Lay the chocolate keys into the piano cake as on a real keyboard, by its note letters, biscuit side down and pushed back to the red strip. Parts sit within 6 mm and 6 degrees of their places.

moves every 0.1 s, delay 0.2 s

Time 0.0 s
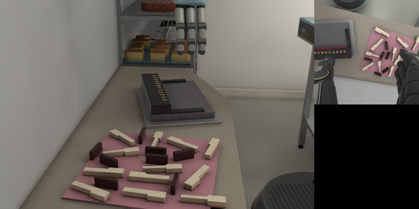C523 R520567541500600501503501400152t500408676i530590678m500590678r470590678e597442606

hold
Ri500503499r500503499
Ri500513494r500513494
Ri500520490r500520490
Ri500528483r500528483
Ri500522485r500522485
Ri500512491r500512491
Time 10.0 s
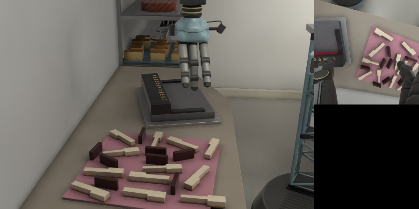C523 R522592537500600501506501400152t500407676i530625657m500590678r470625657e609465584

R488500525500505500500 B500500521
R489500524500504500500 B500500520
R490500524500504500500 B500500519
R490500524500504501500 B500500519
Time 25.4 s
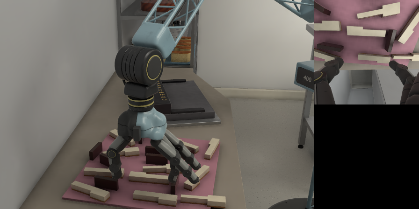C523 R488629457503600500599497483116t500429676i530624657m500569678r470624657e550502534

R465492505500508500500
R451506506500511500500
R442514507500513500500
R444521508500513500500
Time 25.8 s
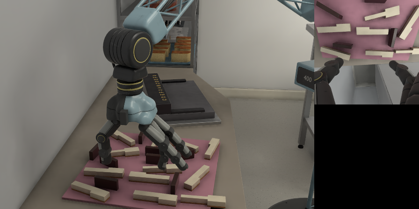C523 R478621458503600499597497475117t500429676i530624657m500569678r470624657e548506533

R453524507500511501500
R469519505500507501500
R482512502500504501500
R491505501
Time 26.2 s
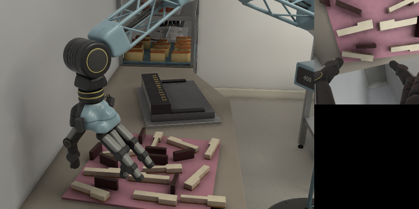C523 R458628461503600499591496460117t500429676i530624657m500569678r470624657e541521529

hold
R500501500
hold
R500501500
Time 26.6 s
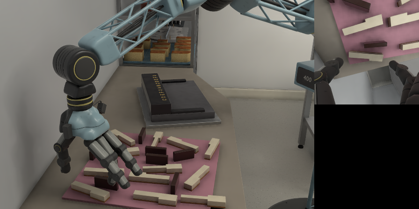C523 R453632461503600499590497457117t500429676i530624657m500569678r470624657e540526527

R500507500501501501500
R500514501
R500520500
R500521500
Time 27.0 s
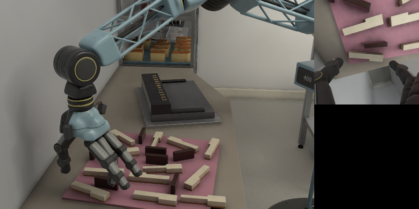C523 R453633461502600499590498456117t500429676i530624657m500569678r470624657e539527526

R501517500
R501512500
R500505500
hold
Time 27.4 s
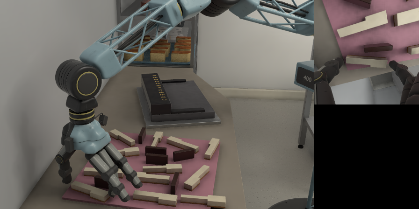C523 R453641461502600500590498456117t500429676i530624657m500569678r470624657e538531526

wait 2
R500500500
Rt500505501i500501499m500493501r500501499
hold
Rt500505500m500493501
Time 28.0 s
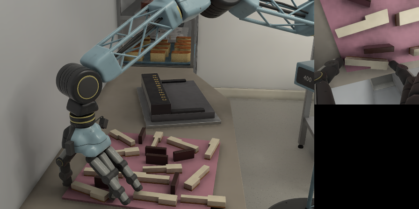C523 R453642461502600499590498456117t500429676i530624657m500569678r470624657e538531526

Rm500493501
Rt500503500m500493501
Rt500504500
Rt500505500m500494500
Rt500506500
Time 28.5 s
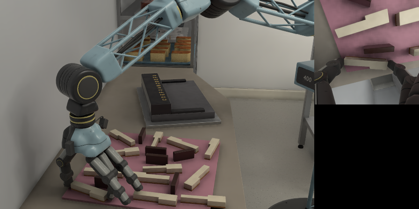C523 R453642461502600499590498456106t500433676i530625656m500562679r470625656e538531526

Rt500507500
Rt500508500
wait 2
R500492500
R500483501
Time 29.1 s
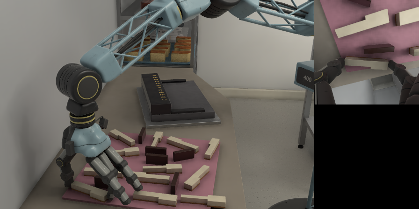C523 R453642461502600499590498456105t500435676i530625656m500564679r470625656e538531526

R501469503500503500500e504484509
R503460508500507500500e507475512
R506458519500516500500
R512463530500525499500
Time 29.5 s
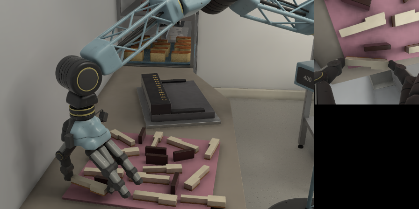C523 R453634462501600499588498453105t500435676i530625656m500564679r470625656e540524529

R517477542500536499500
R519490551500543499500
R521497556499548499500
R522499558499550499500
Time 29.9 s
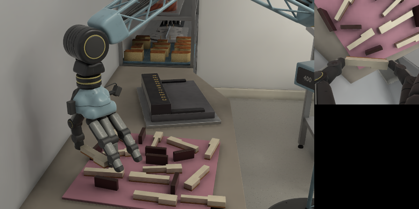C523 R459621476501600499562499421105t500435676i530625656m500564679r470625656e547506539

R523499560500551499500
R523499560500552499500
R523499561500553499500
R523499562500553499500
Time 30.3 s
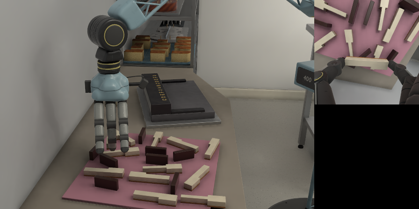C523 R468621500499600498493498400105t500435676i530625656m500564679r470625656e557489547

R523500561501552499500
R523500561501552499500
R523500561500553499500
R524499562500553499500
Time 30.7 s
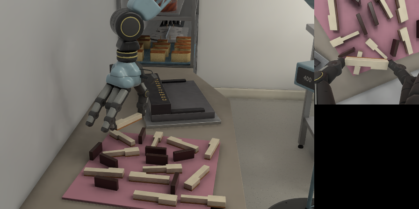C523 R477621526498600498425497434105t500435676i530625656m500564679r470625656e567479550

R524500562500552499500
R523500561501552500500
R523500561501553499500
R523499560501553499500
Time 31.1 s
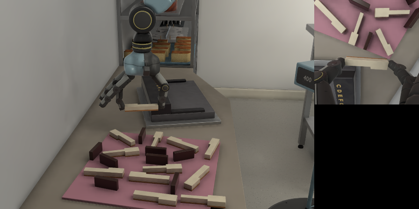C523 R487621553498600499400498507105t500435676i530625656m500564679r470625656e574472552

R523500561500552499500
R523499561501552500500
R523500562501552500500
R523500560501552500500
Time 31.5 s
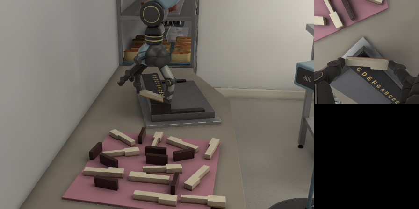C523 R496621578498600501434498575105t500435676i530625656m500564679r470625656e576470554

R523501561501553499500
R523500561501553499500
R523499561501552500500
R523500562501552500500
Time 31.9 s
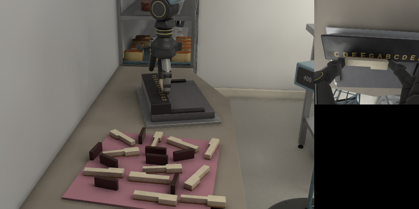C523 R505621601500600502496498600105t500435676i530625656m500564679r470625656e575471556

R523500562500552500500
R522501561500552500500
R521504554501546499500
R518508545501539499500e484517516
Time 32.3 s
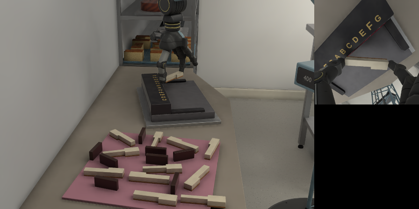C523 R514620627501600501567498574105t500435676i530625656m500564679r470625656e570475560

R512509532501528500500
R508506521501517500500
R504503509501508500500
hold
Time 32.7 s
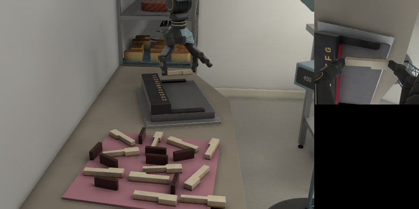C523 R521623646502600500597498524105t500435676i530625656m500564679r470625656e564482567

hold
R500500500
hold
R501504499499500500500
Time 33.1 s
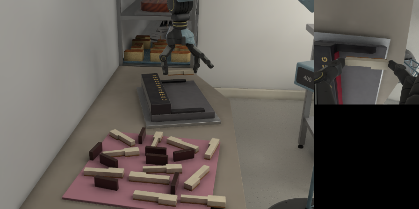C523 R522624649502600501598498517105t500435676i530625656m500564679r470625656e563483568

R501508497
R501514497499500499500
R501517498
R500517500
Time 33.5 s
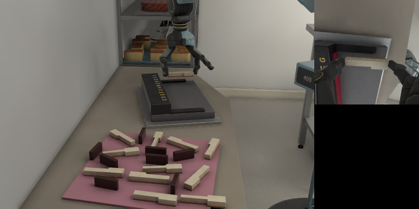C523 R523627648503600500598497517105t500435676i530625656m500564679r470625656e562485569

R500514501
R500509501
R500505501
R500502501
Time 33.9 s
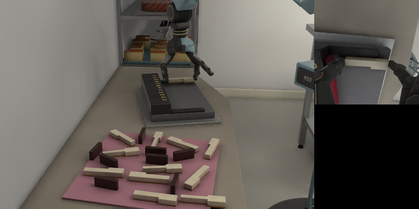C523 R523633648503600499598497518105t500435676i530625656m500564679r470625656e559488571

hold
R500500501
hold
hold
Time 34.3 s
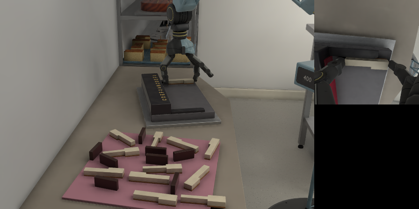C523 R523634648503600499598497517105t500435676i530625656m500564679r470625656e559489571

Rt500495500m500505500
Rt500494499m500507499
Rt500492499m500507499
Rm500506499
Rt500498500m500502500
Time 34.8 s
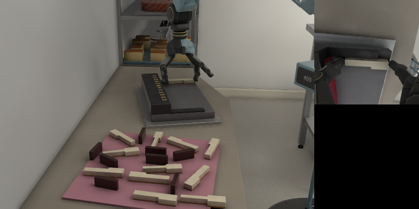C523 R523634649503600499598497517113t500432675i530625656m500569679r470625656e559489571

Rt500500501m500499500
hold
Rm500499500
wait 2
R500493500t500503500i500499501m500496500r500499501
R500486499t500506500m500493500
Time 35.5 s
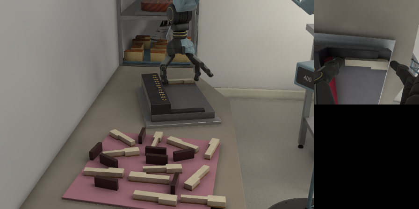C523 R523634649503600499598497517119t500429676i530625656m500571678r470625656e559489571

R499475497500498500500t500510500m500490500
R497469493500494500500t500510500m500489500
R491472484500486500500m500489500
R486482474500478500500t500505500m500489500
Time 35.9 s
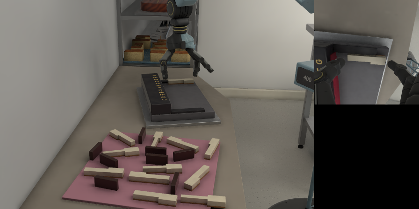C523 R522625647503600500598497521101t500437676i530625657m500561678r470625657e563484568

R478492461500467500500t500505500m500489500
R474498452500458499500t500507500m500495500
R471500445500453499500t500508500m500496500
R469500443500451500500t500508500m500498500
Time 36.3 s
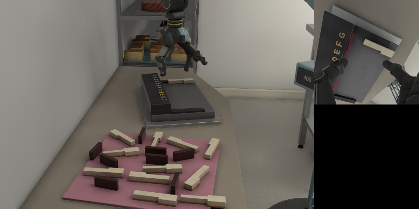C523 R514620632503600501578497562083t500442676i530624657m500549678r470624657e568478562

R469499442500451501500t500500499i500499501m500493500r500499501
R469500442500451500500t500500499i500501500m500499500r500501500
R469500442500450500500t500503500
R469500442499450500500m500502500
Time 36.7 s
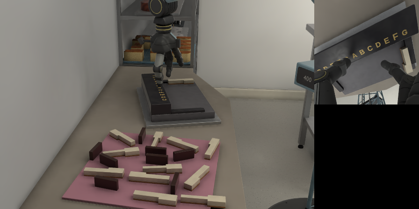C523 R501620608502600504518496598075t500447675i530624657m500545678r470624657e571475556

R470500443499450500500
R469500443499451501500
R469500442499451501500
R470499443499451501500
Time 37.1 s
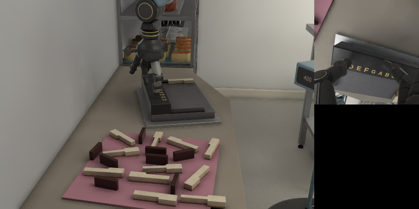C523 R488620584499600504447496584073t500450676i530625656m500547678r470625656e571475553

R470500443500450501500
R469500443500450501500
R469500443499450500500
R469501443499451500500
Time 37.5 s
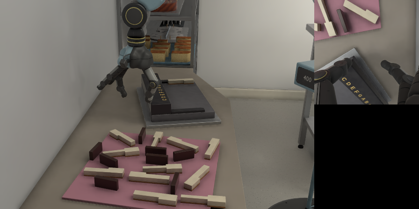C523 R477620563497600503406496535073t500451676i530625656m500547678r470625656e569477551

R469502443499451501500
R469504442499451501500
R470510444499451500500
R470517447499453500500
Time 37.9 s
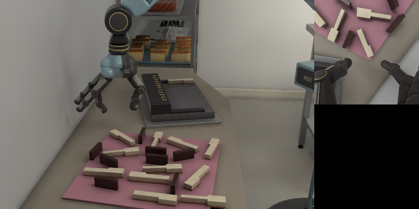C523 R463621535497600499411496455073t500451676i530625656m500547678r470625656e559487550

R474522453499459501500
R479522462499466501500
R486516474499477501500
R491510484499486501500
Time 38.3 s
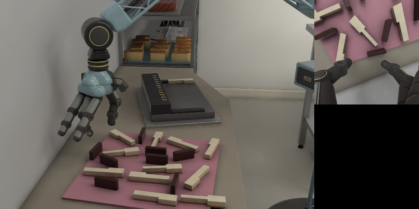C523 R452629515499600497453497412073t500451676i530625656m500547678r470625656e548502548

R497504492
R500502498500498501500
hold
R500499501
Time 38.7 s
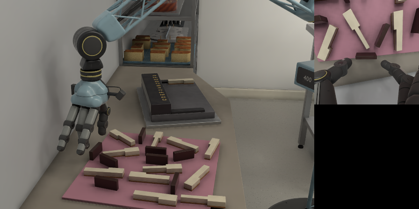C523 R450632511499600496465496407073t500451676i530625656m500547678r470625656e546506547

hold
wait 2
R500500501
hold
hold
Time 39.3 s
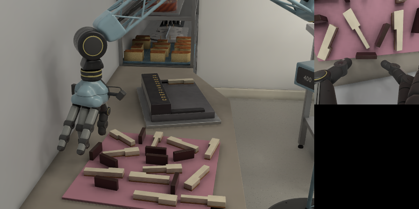C523 R450632511498600496465496407073t500451676i530625656m500547678r470625656e546506547

hold
R501505499
R502510498500501499500
R502515498
R501515498
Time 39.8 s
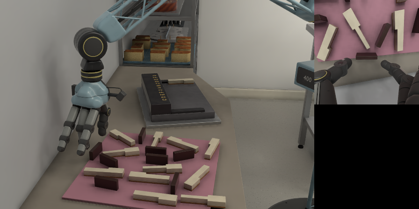C523 R450634511499600496464496407073t500451676i530625656m500547678r470625656e545507547

R501512500
R500508500
R500504500
hold
